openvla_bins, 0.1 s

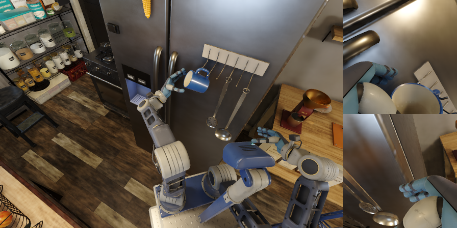R 352 85 679, -78 -13 61, 61 -38 70, 81, tips 13 -10 103, 18 89 104, 3 90 105, -11 90 102. L 54 -154 749, 89 -15 -43, -6 90 -44, 81, tips 13 17 100, 17 -95 102, 4 -97 102, -11 -97 98. Camera 1900, 4 -63 -78

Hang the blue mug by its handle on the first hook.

128 128 128 128 128 128 255 128 128 128 128 128 128 128 128 128 128 128 128 119 132 130 127 129 127 255 128 128 128 128 128 128 128 128 128 128 128 128
